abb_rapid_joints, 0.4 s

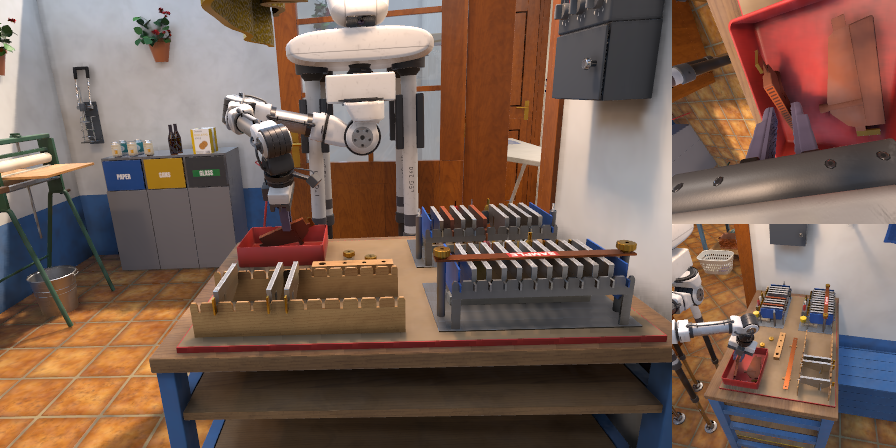R joints 89 104 -93 122 111 -98 -60, 524 -195 84, -34 -1 -94, 94 1 -34, 18. Torso joints 682. Base. Camera 1578 -3 391, -96 -6 -29, -5 100 -5
MoveAbsJ [89.4,104.1,-92.8,122.1,110.6,-97.8,-59.7], vmax, fine, tool0;
g_MoveTo 17.8;
Set_torso [681.7];
Set_base [0.0,0.0,0.0];

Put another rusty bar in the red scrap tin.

MoveAbsJ [88.9,105.1,-90.6,121.0,112.6,-99.3,-59.8], vmax, fine, tool0;
Set_base [0.1,0.0,0.0];
